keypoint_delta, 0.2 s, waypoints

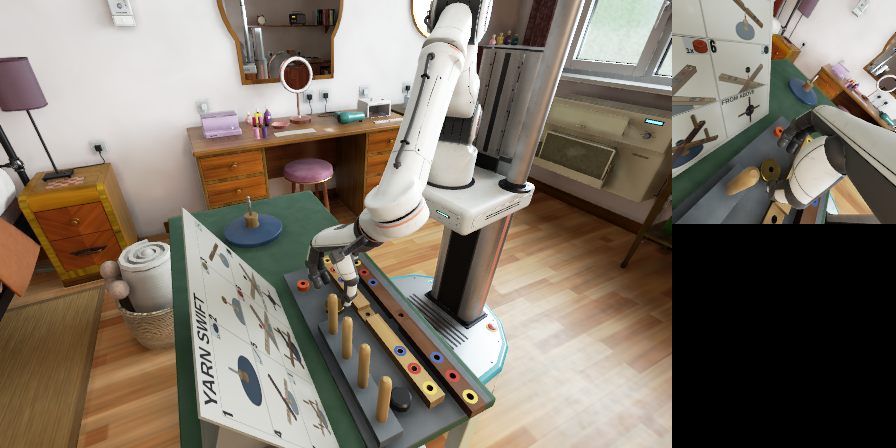R -7 511 552, -1 100 -1, -64 0 77, 63, tips 22 24 177, 34 108 178, 9 109 178, -14 57 94, -30 56 85. Base. Camera 577, 0 53 85, 100 0 0

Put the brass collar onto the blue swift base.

R502515498502500496496500503t500500500i500500500m500501500r500500499l500500500 B500500500
